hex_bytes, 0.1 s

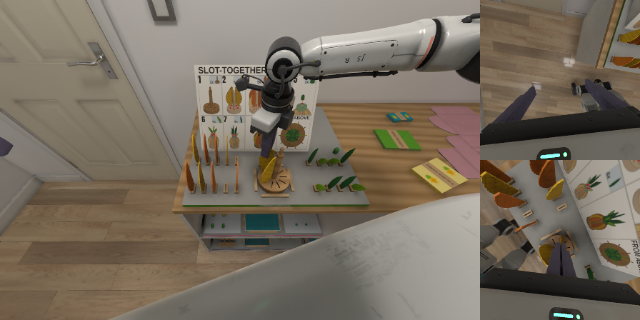R 79 393 333, 0 100 0, 58 0 81, 2. L -452 201 162, 0 100 0, 95 0 31, 128. Base. Head -18 52. Camera 531, 0 79 61, 100 0 0

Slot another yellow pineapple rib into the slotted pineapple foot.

800800800800800800DD4800800800800800800000800800800800800
